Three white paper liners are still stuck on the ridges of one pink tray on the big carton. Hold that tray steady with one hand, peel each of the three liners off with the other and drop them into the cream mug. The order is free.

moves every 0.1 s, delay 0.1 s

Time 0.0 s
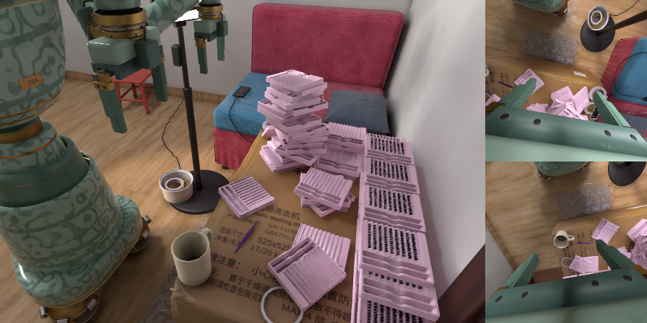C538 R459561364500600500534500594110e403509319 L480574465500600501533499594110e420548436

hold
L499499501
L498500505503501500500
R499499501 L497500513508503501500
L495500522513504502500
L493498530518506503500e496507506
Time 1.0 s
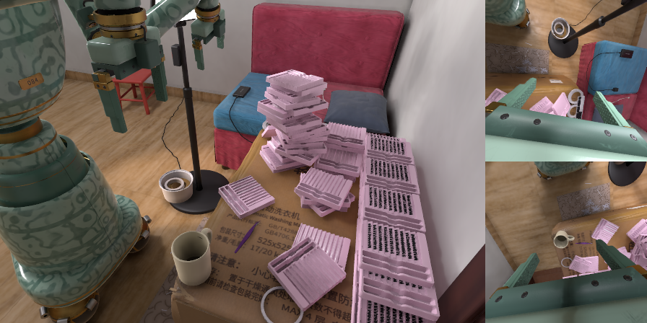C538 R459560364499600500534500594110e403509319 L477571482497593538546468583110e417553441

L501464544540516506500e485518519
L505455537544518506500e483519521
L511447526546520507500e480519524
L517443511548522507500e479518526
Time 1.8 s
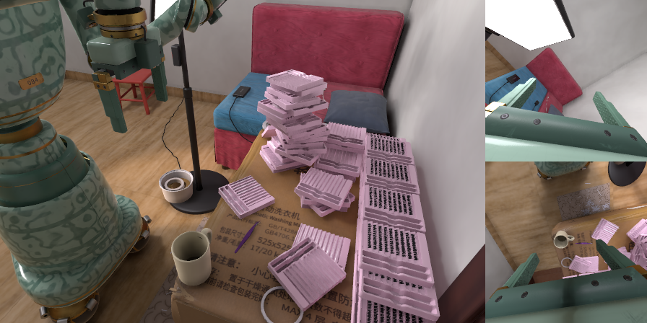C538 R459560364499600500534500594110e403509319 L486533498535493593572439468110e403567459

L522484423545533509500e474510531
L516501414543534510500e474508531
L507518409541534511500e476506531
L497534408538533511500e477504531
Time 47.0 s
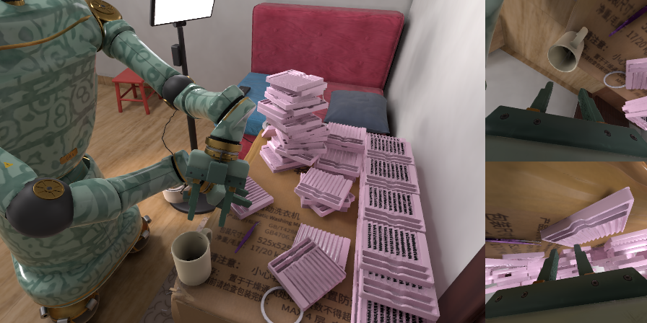C538 R505642394575564517478500598040e425582330 L487608348478585452597523497049e460580431

R483494496 L534496539500485505500
R484496496 L533498537500486505500
R486497497 L529499533500489504500
R489498498 L522500525500492503500
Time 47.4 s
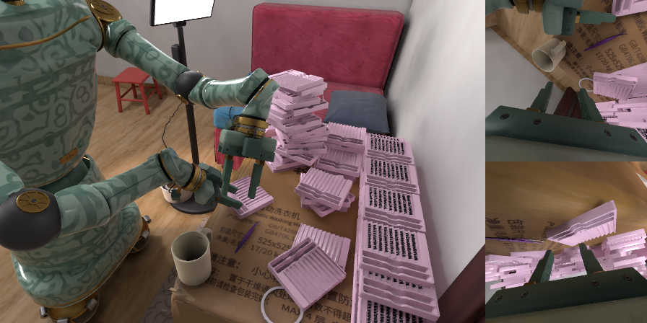C538 R498640393575564517478500598050e422583325 L502607364483583448594530517049e466582444

R492498498 L515500518500495502500
L508499510
L503499503500499500500
L500500500
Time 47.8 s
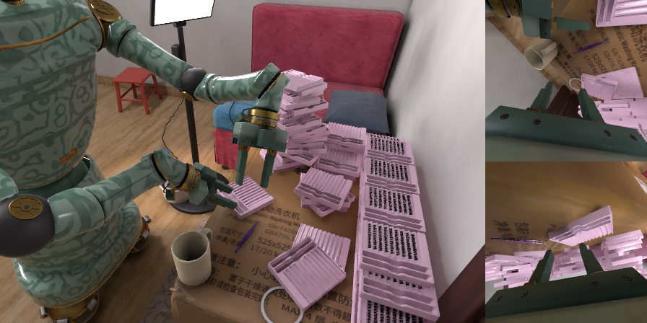C538 R496640392575564517478500598050e421584322 L508607370484583446592533523049e468581449

R499500500
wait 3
L499499500
hold
hold
L499499501
hold
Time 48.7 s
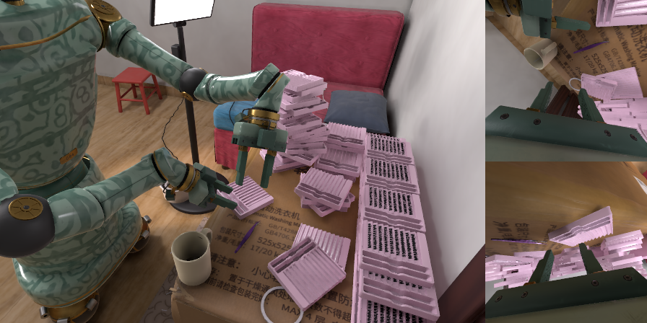C538 R496640392575564517478500598050e421584322 L508607370484583446592532523049e468582449

hold
hold
hold
hold
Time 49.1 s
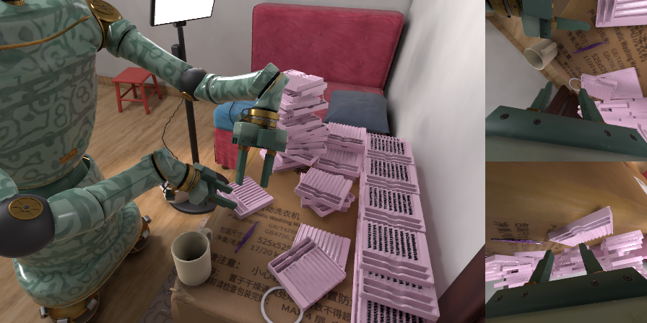C538 R496640392575564517478500598050e421584322 L508607370484583446592532523049e468582449

hold
hold
hold
hold
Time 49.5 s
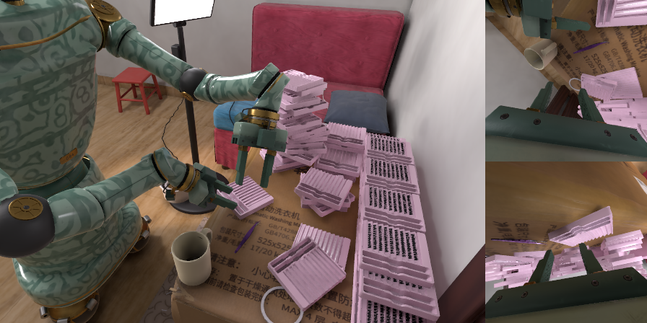C538 R496640392575564517478500598050e421584322 L508607370484583446592532523049e468582449

done
